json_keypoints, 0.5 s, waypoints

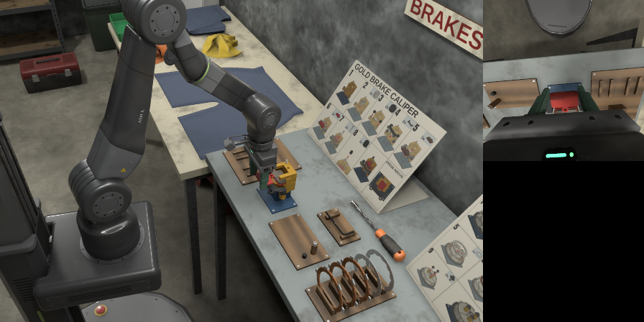R 473 74 107, 0 0 -100, -17 98 0, 55. Base. Camera 196 -799 970, 19 73 -66, 97 -23 2
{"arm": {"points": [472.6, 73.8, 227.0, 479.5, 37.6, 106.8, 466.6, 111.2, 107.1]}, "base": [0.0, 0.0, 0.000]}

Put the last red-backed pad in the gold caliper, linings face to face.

{"arm": {"points": [499.5, 80.5, 225.0, 505.0, 48.5, 104.9, 493.3, 112.5, 105.0]}, "base": [-0.1, -0.2, 0.000]}
